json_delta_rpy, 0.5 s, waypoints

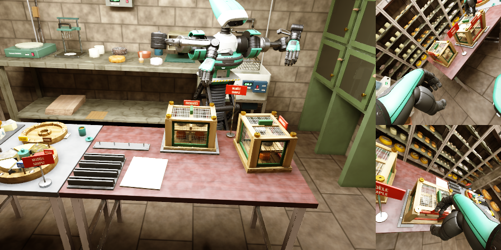R 395 -246 305, 1 0 -100, 73 -68 0, 34, tips 15 22 125, 23 72 125, 6 71 125, -10 40 66, -22 39 60. L 323 307 384, 0 0 -100, -79 61 0, 32, tips 15 -24 124, 21 -70 125, 4 -70 125, -13 -71 122, -28 -73 109. Base. Camera 1677 -761 766, -84 27 -47, 28 96 3

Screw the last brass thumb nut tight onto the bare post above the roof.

{"right": {"position": {"x": -11.8, "y": -1.6, "z": 16.2}, "rotation": {"roll": -0.1, "pitch": 0.3, "yaw": 0.0}, "thumb": {"thumb_x": 0.0, "thumb_y": -0.3, "thumb_z": 0.0}, "index": {"index_x": 0.0, "index_y": 0.1, "index_z": 0.0}, "middle": {"middle_x": 0.0, "middle_y": 0.1, "middle_z": 0.0}, "little": {"little_x": 0.6, "little_y": 0.0, "little_z": -0.6}}, "left": {"position": {"x": 0.1, "y": -0.1, "z": -0.1}, "thumb": {"thumb_x": -0.1, "thumb_y": -0.1, "thumb_z": 0.0}, "index": {"index_x": 0.0, "index_y": -0.7, "index_z": -0.1}, "middle": {"middle_x": 0.0, "middle_y": -0.1, "middle_z": 0.0}, "ring": {"ring_x": 0.0, "ring_y": 0.3, "ring_z": -0.1}, "little": {"little_x": -0.2, "little_y": 0.7, "little_z": -0.1}}}
